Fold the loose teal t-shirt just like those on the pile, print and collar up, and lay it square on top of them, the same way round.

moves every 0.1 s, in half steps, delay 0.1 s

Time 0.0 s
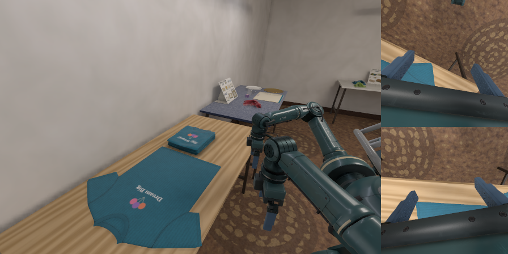C525 R578636448501600500478500402110e649579473 L556615352501600500478500402110e580573283

hold
B503500498
B511499495
B522498489
B533497484
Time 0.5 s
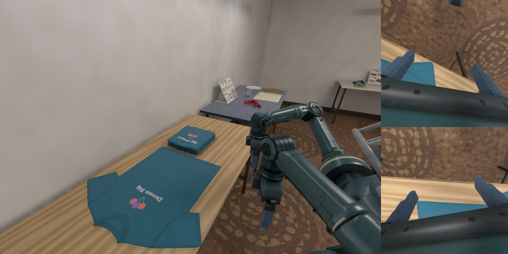C525 R577636449500600500477501403110e648579474 L554615354500600500477500403110e578573284

B542497479
B550496475
B557495471
B562494469
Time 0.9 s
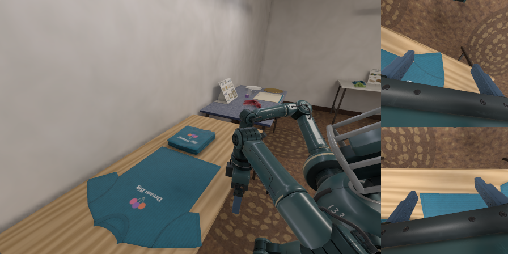C525 R565636461501600500471501404110e639579480 L536615367501600500470500405110e557573294

B565494467
B566494467
B566494467
B563494468
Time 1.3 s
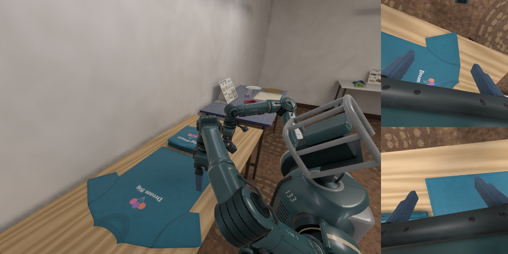C525 R549636479501600500461500408110e625579490 L510615389501600500461500408110e525573314

B559494470
B553495473
B545496477
B537497481
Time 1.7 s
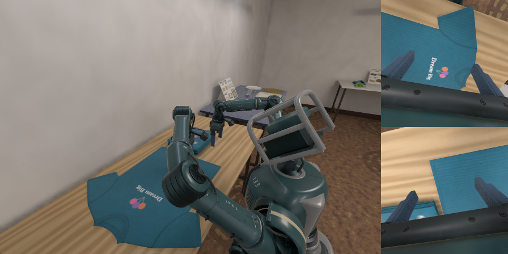C525 R537636497501600500453500412110e613579501 L490615411501600499453500412110e497573335

B527498486
B516499492
hold
hold
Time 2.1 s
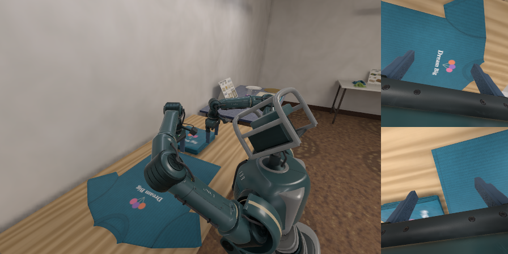C525 R532636504501600500450500413110e607579507 L482615420501600499450500414110e485573346

hold
hold
hold
hold
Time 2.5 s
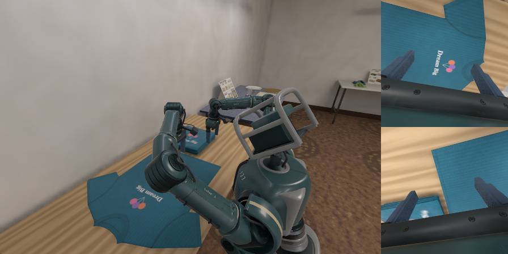C525 R532636504501600500450500413110e607579507 L483615419501600500450500414110e485573346

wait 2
R502498502500502500500
R505496509500504502500
R509496513500508504500
R512494517500512504500e518502498
R514492521500514504500e522500496
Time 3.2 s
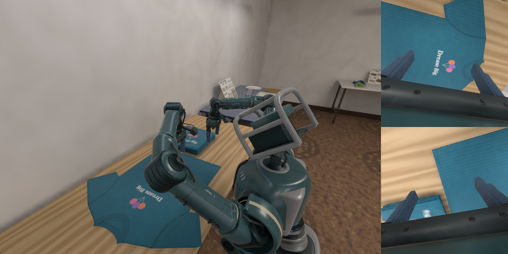C525 R533635505499600500447500415110e609580507 L483615419501600500450500414110e485573346

R518490526497518506500e528504499
R523490530497520506500e532508499
R525490533497522508500e536512499
R527490533495524508500e540514498
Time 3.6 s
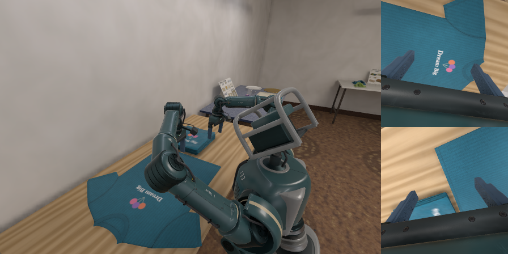C525 R537633511495600499437496423110e615581507 L483615420501600500450500414110e485573346

R531492535493526509500e542518498
R533494535493528509500e544522498
R535496535491530511500e544528500
R533500533489530511500e544534500
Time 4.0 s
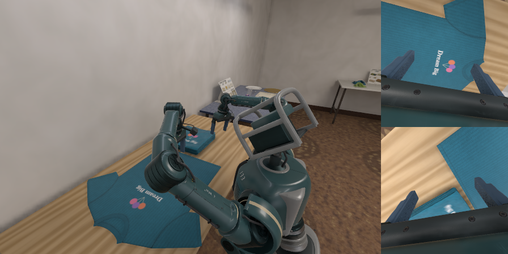C525 R544632518488599496423488437110e624585507 L483615419501600500450500414110e485573346

R531506531487530511500e542538502
R529510529485528513500e540542502
R528514525483528512500e536546503
R522518520481528512500e530552505
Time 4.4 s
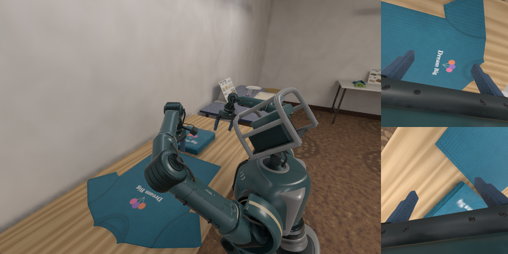C525 R551633525477597490413475457110e634594507 L483615419501600500450500414110e485573346

R512522517479526512500
R505526513477522510500
R497528506475520510500e507558513
R488528499475518510500e498562516
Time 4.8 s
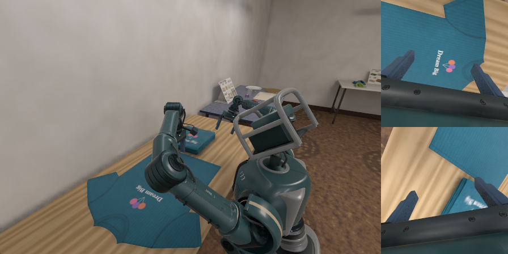C525 R554637529465592481410462480110e639605509 L483615419501600500450500414110e485573346

R476528494475514508500e490562517
R467526489475512506500e480558520
R460522482477508506500e472552519
R452518477480504504500e464548521
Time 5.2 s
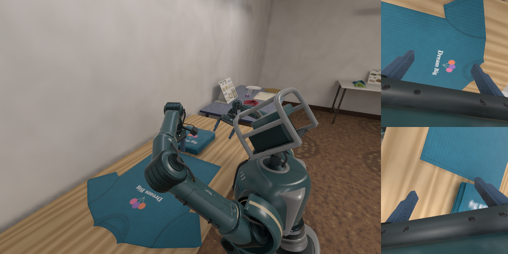C525 R549643528457584468411454499110e637619512 L483615419501600500450500413110e485573346

R444512473480502502500e454540522 Le500496500
R439508468482500498500e450528523
R433502462484498496500e437520524
R436496460490496495500e438512520
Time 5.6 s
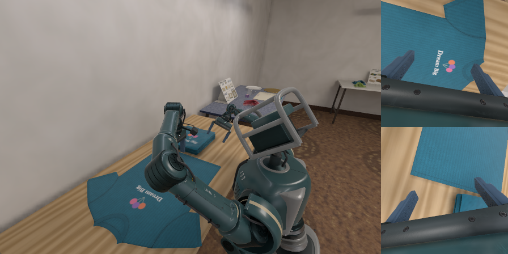C525 R538647522455578457412453508110e628627517 L483615420501600500450500414110e485573346

R441494460495494493500e436500518
R443494460501494490500e440490514
R447496465507494489500e439480512
R452494471513494485500e441472510
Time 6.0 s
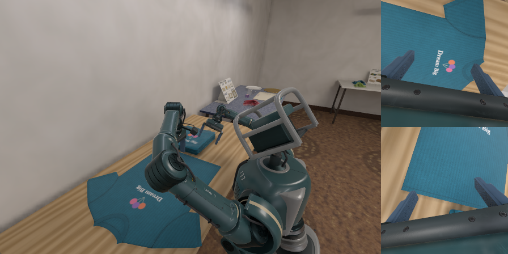C525 R524646514461579452409459506110e614628521 L483615420501600500450500414110e485573346

R460494480520494484500e441464504 Le502500500
R465494487524496484500e446458501
R471492493528498485500e452454497
R476488502532500485500e456448494
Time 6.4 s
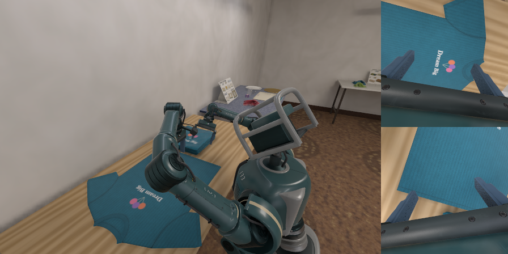C525 R515645509473588462405470498110e601620522 L483615419501600500450500413110e485573346

R479486508532502485500e461444490
R485480513533504487500e465448489
R488476517533504489500e471446485
R492472521533506489500e475448484
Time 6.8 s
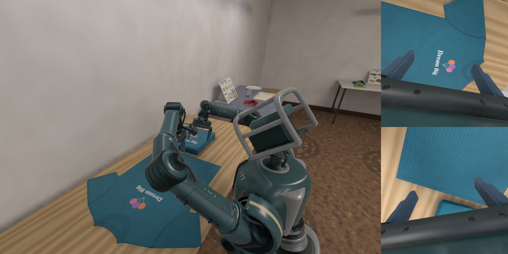C525 R511641510484597484402482493110e592609520 L483615420501600500450500414110e485573346

R496468524533508491500e482446482
R498466524531508493500e486448481
R502466524529508493500e488452479
R504466524527508493500e492458479
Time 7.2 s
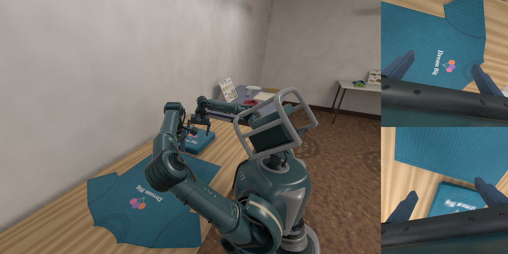C525 R509635515490599509401491495110e588597516 L483615419501600500450500414110e485572346

R504464524524508496500e494462481
R504466522522508496500e498466484
R506470519520508498500e498468484
R507474515516508498500e499474486
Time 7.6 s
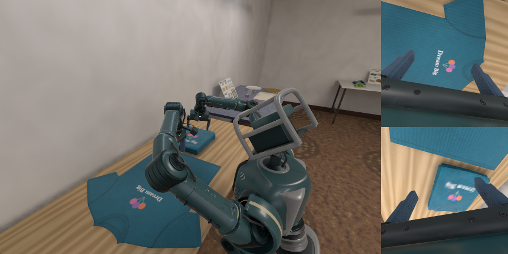C525 R510627520496596528400496500110e586589512 L483615420501600500450500414110e485573346

R505478513514506497500e499482488
R503484510510504499500e499486492
R501490506506502501500
R502494502
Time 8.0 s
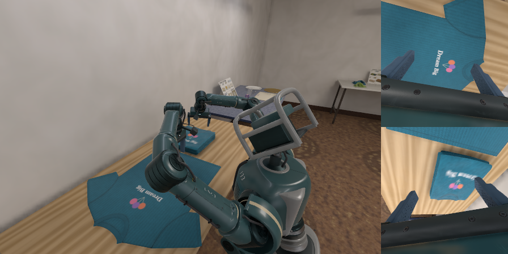C525 R511622523499592538400497504110e586584509 L483615419501600500450500414110e485573346

hold
hold
hold
R502504498498502500497 L489502487500492500497
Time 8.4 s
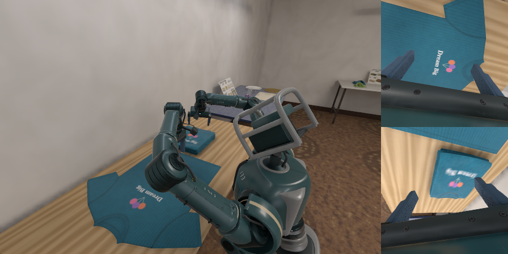C525 R512621524498592539400496504110e586584509 L483615419501600500450500414110e485573346

R507508495496506500493 L478504474500482500493
R509512491494508501500 L467508463500476500500
R511516491492510501495 L462512458500472500495
R513520491492510503500 L462518456500468500500
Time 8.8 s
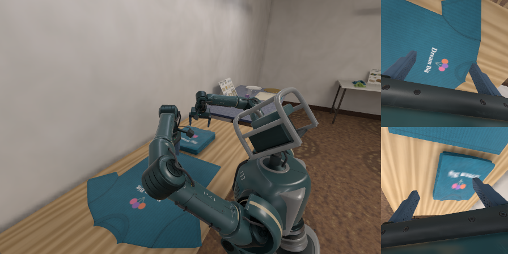C525 R513623522499593536400496509099e587584510 L478616413501600500462500407099e484574341

R513522491492510503496 L462522458500468500496
R511524491490510501500 L464524458500468500500
R509528491490510501495 L466526461500468500495
R509530491492510503500 L465530463500468500500e501510466
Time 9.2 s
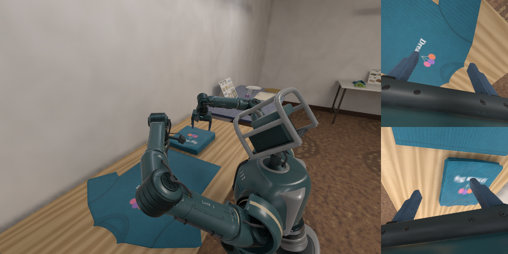C525 R516628520501596530402496517090e589587512 L470621404501600500486500401090e483577332

R511530493492510503496 L467532463500468500496
R511532493490510501500 L469534465500468500500
R509534491490510501495 L471538467500468500495
R509538491492510501500 L471540467500468502500
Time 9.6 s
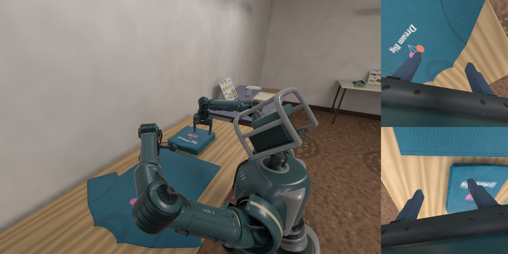C525 R518635518501597523403495525081e591590514 L463629396501600500511500401081e482580325

R509538493492510503496 L473542469500468502496
R509538493492510503500e511512507 L473542471500468500500
R509540493490510501496e512512505 L475544471500468500496
R507540493492510501500e509516507 L476546474500468500500
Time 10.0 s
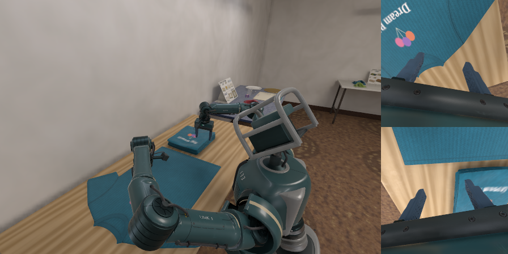C525 R520644517501599517406495533072e594594516 L457638390500600500535500406073e481585319

R507542493492510503495e511520509 L478546476500470500495
R507540495492510503500e511516507 L478548478500468500500
R509542495490508501496 L480550478500468500496e492532483
R507544493490508501500 L482550478500468500500e490536483
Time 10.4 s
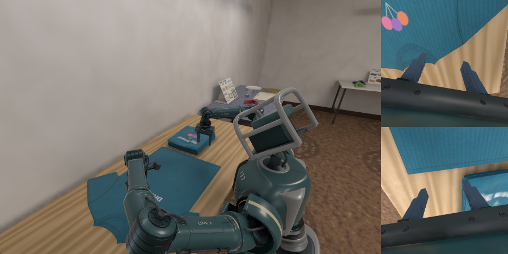C525 R521653515500599510408496540063e596597517 L452648384500600500556500417064e481589315

R507546493492510501497 L482552480500470500497e491532485
R507550495494508501500 L483558484500470500500e491532489
R506554497494508501496 L485564485500470500496e489542489
R504558496494506499500 L487570487500470500500e489540491
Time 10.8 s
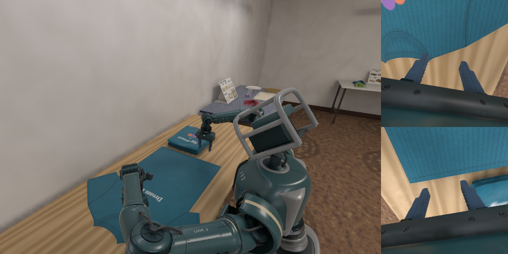C525 R523664514500600504411498546056e597601519 L448661380501600500574500433057e478597312

R505560494494506499500 L489572487500470500500
R504548496496506502500 L491558491500478502500
R504530498496504502500 L495540493500486502500
R502514498 L498518498500492500500
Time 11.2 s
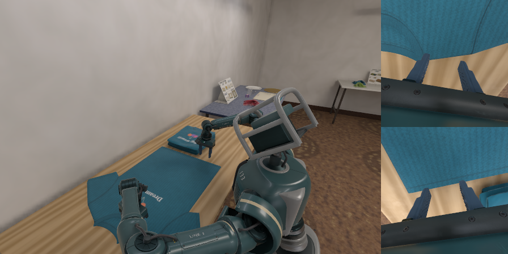C525 R524675513500600501413499550056e598606520 L446674378500600500585500448056e476604311

R500504500 Le498510498
L500500500
hold
R500502500 L500502500
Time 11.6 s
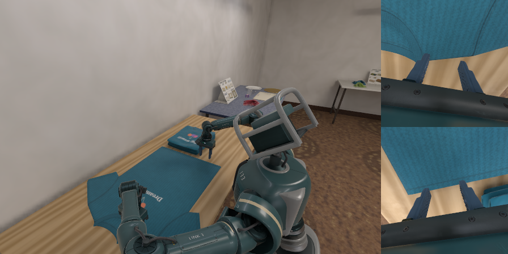C525 R524676513500600500413500550056e598607520 L446676377500600500587500450056e476606311

R500518502 L500518502
R500536502 L500536502
R502548502 L500548502
R502550502 L502548502
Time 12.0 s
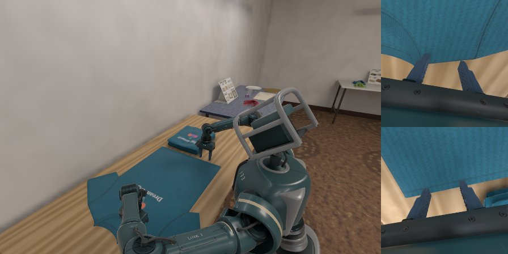C525 R524681513500600500413500550056e597608520 L446681378500600500587500450056e475607311

R502538502 L502538502
R500524500 L500526500
R500516500 L500516500e498514498
R500512500 L500512500e498518496
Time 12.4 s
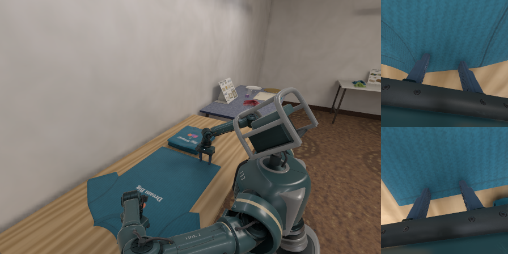C525 R524689513500600500413500550056e596611521 L446689378500600500587500450056e474610313

R500506500
R500502500500500500497 L500502500500500500497
R500502500500500500496 L500504500500500500496
R500502500500500500509
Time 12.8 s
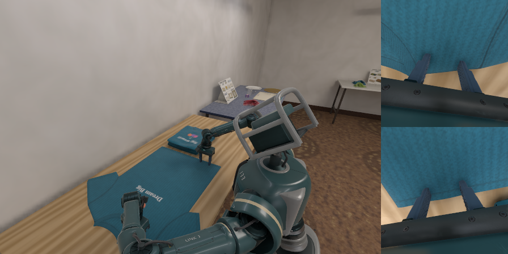C525 R524690513500600500413500550052e596611521 L446689378500600500587500450053e474612312

L500502500500500500503
hold
hold
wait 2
R500502500500500500492 L500504500500500500492
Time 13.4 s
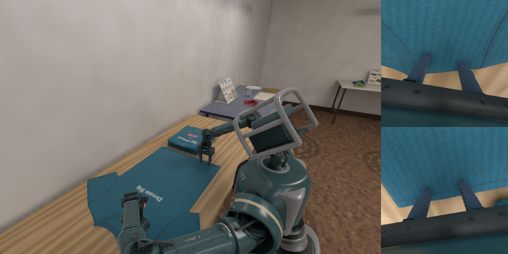C525 R524690514500600500413500550054e596611521 L446689378500600500587500450056e474612312

hold
hold
hold
R500502500500500500494 L500502498500500500493
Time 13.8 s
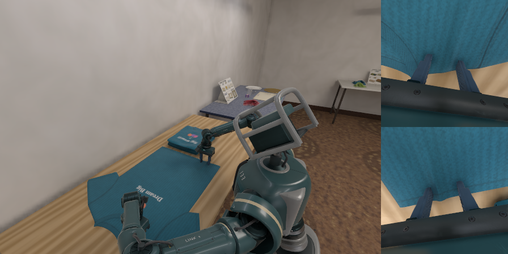C525 R524690513500600500413500550047e596611521 L446689378500600500587500450048e474612312

hold
hold
L500504500
R500502500500500500493 L500504500500500500493
hold
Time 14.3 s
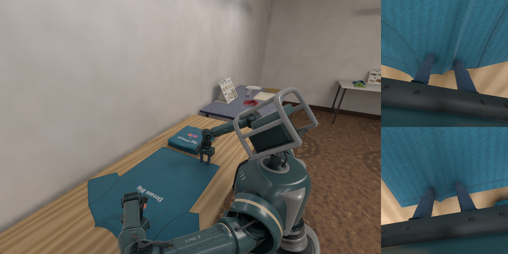C525 R524690513500600500413500550041e596611521 L446689378500600500587500450041e474612312

hold
hold
R500502500500500500493 L500504500498500500494
hold
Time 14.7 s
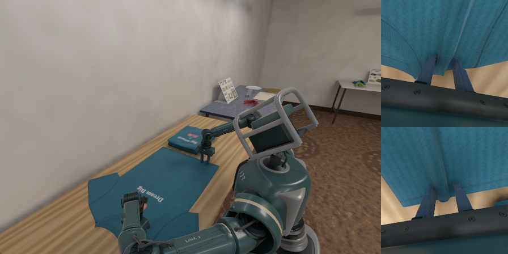C525 R524690513500600500413500550030e596611521 L446689378500600500587500450030e474612312

hold
hold
R500502500500500500493 L500502498500500500492
hold
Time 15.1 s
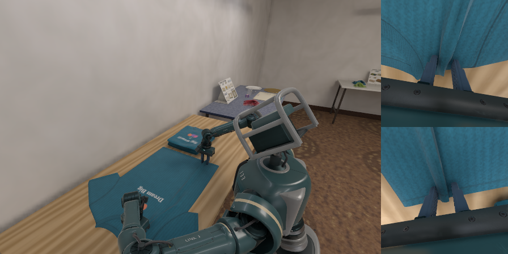C525 R524690513500600500413500550023e596611521 L446689378500600500587500450024e474612312

L500504500
hold
R500502502500500498494 L500502500500502500494
hold
R500502500500500500500
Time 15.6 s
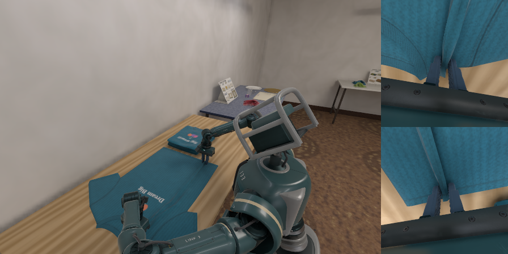C525 R524689514500600500413500550015e595611521 L446689378500600500587500450015e474612312

hold
R500502500500500500493 L500504500500500498494
hold
hold
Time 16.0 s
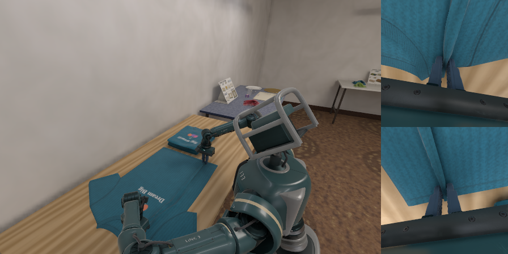C525 R524689513500600500413500550007e595611521 L446689378500600500586500450008e474612312

hold
L500504498498500500495
hold
hold
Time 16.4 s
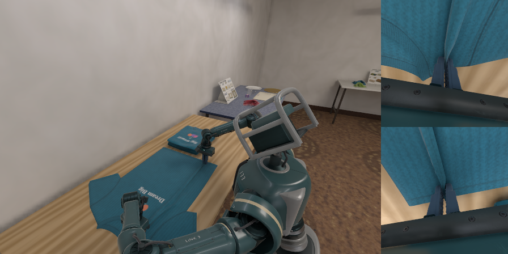C525 R524689513500600500413500550007e595611521 L446689378500600500586500450004e474612312

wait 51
R500492500 L500494498500500500500
R500482500502500502500 L500482498502500502500
R500468500502500504495 L500468498
R500460500502500504500 L498460498502498504500
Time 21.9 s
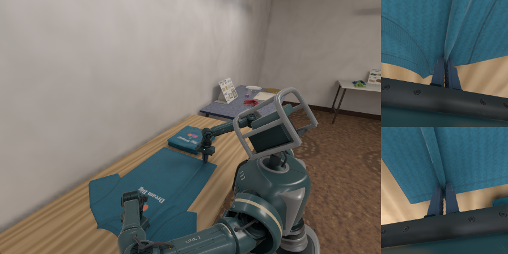C525 R524687513499600501413499550006e596611521 L446687378499600501586501450004e474612311

R500456500e512482497 L498456498
R500454500502500502500e510482497 L498454496502500502500
R500452500502500502500e512484497 L498452496502502502500
R502452498502500504500e515484495 L498450496502500504500
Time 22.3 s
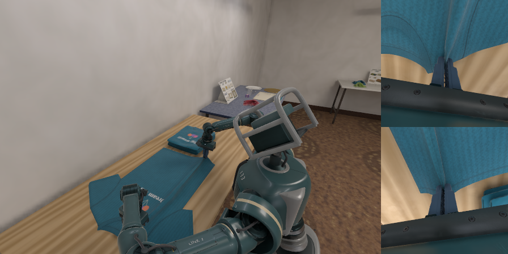C525 R524677513497600502413496550004e599608520 L446677377497600502587504450004e476609308

R500450498505500507500e518486496 L498448496503500508500
R500446498507500511500 L499446494505500511500
R500442496507500513500 L501442494507500513500
R501440494507500513500 L501440492507500513500e521486474
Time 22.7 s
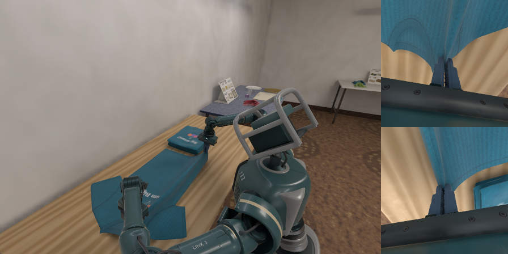C525 R524666513490599505414489550004e603605520 L445666376491599505586511450004e479607305

R503438490509500513500 L501438492507500513500
R503436490509500513500 L503436490507500513500
R503434488507500513500 L505434488507500513500
R505434488507500511500 L505434488507500513500
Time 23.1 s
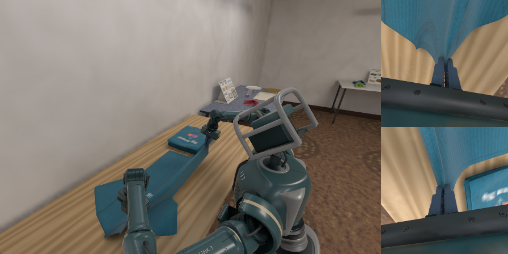C525 R525652511480597511415477548004e609603519 L446652374481598511584522451004e483605299

R507436487507500511500 L505436488507500513500
R507436487507500513500 L505436486507500513500
R507436489507500513500e519484492 L507436487509500513500
R507438489509500513500 L507438489509500513500
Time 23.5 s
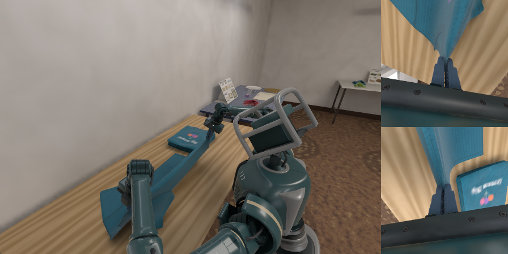C525 R526637508471594516418467547004e612602518 L447637372472594516582533452004e487605295

R509438489509500513500 L509438489507500513500
R511438487509500515500 L511436487507500515500
R513436485509500515500 L513436485509500515500e517494486
R513436485509502515500 L513436485509500515500e520494482
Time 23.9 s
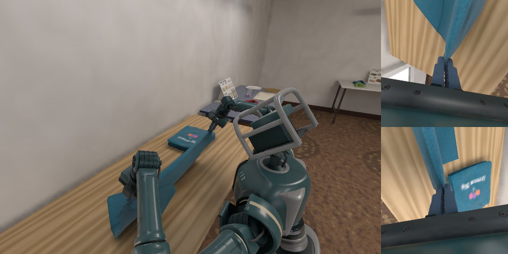C525 R528624505462590522422456545004e616599516 L449623369462590522577544455004e490605292

R516436483509500515500 L516436483509500515500
R518436484509500515500 L518436484509500515500
R520436484509500515500 L520436482509498515500
R522438482509500515500 L520438480509498515500
